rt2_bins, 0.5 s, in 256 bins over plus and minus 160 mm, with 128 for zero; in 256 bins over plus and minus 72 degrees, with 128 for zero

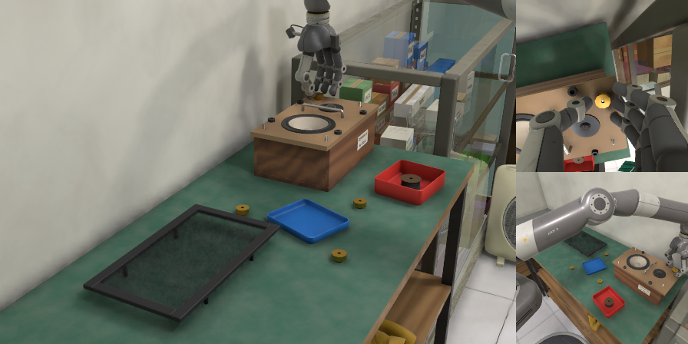R 642 -487 155, -2 -3 -100, -51 -86 4, 33, tips 0 -29 176, 30 26 178, 0 27 178, -30 27 178. Base. Camera 378 1218 683, 22 -88 -41, -97 -24 -1

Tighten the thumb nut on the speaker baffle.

0 126 128 127 128 128 229 200 128 128 128 128 128 128 128 128 128 128 128 128 128 128 128
